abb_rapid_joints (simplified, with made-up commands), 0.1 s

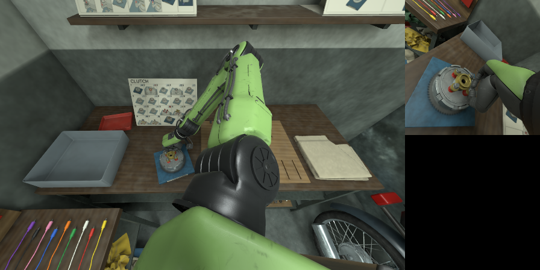R joints -53 101 120 -20 77, 373 -349 95, 3 -10 -99, 90 43 -2, 0, tips 18 34 106, 19 55 108, 6 44 73, -10 41 64. Torso joints 805. Base. Head -66 52. Camera 81 -69 703, 25 -56 -79, -91 -41 0
MoveAbsJ [-52.8,100.9,120.2,-19.6,76.8], v10, fine, tool0;
g_MoveTo 0.1;
Set_thumb [17.7,34.3,105.7];
Set_index [19.2,55.3,107.9];
Set_middle [6.5,43.5,72.7];
Set_ring [-9.9,40.6,64.4];
Set_torso [804.9];
Set_base [0.0,0.0,0.0];
Set_head [-66.0,52.1];

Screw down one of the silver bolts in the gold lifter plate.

g_MoveTo 0.0;
Set_thumb [18.7,40.4,103.7];
Set_index [20.2,49.3,104.9];
Set_middle [6.5,43.5,69.7];
Set_ring [-9.9,40.6,61.3];
